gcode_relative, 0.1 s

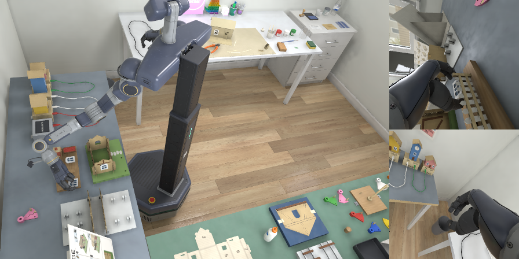R 339 -320 1060, 25 6 -97, 93 25 26, 17, tips 15 31 124, 24 63 126, 6 63 125, -10 40 66, -21 40 59. L 201 555 769, -44 -35 -83, 73 -68 -10, 58, tips 15 -10 125, 24 -83 125, 6 -84 125, -10 -41 66, -22 -39 59. Base. Camera -506 1072 2147, 19 -65 -74, -88 -45 17

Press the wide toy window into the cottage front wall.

T1 G91 G1 X0.0 Y0.0 Z0.0 A0.0 B0.0 C0.0 S16.9
T2 G91 G1 X0.0 Y0.0 Z0.0 A0.0 B0.0 C0.0 S48.6
